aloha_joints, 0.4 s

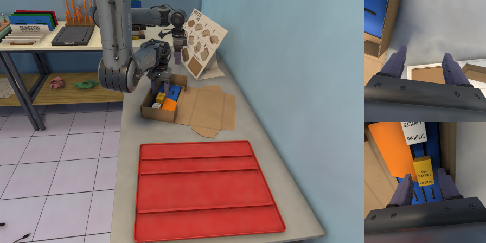R joints -7 10 -65 95 14 -83 -13, 176 36 60, 0 0 -100, -90 43 0, 50. L joints -18 -4 13 109 -39 -90 16, 308 264 112, 0 0 -100, 17 99 0, 71. Torso joints 619. Base. Camera 34 -846 657, 21 72 -66, 97 -24 5
[-0.318, -0.076, 0.232, 1.901, -0.688, -1.573, 0.271, 0.75, -0.115, 0.173, -1.131, 1.653, 0.241, -1.450, -0.230, 0.53, 0.619, 0.000, 0.000, 0.000]

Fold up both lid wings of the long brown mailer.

[-0.202, 0.005, -0.068, 1.787, -0.569, -1.586, 0.478, 1.00, -0.190, 0.225, -0.945, 1.835, 0.290, -1.535, -0.224, 0.53, 0.619, 0.000, 0.000, 0.000]
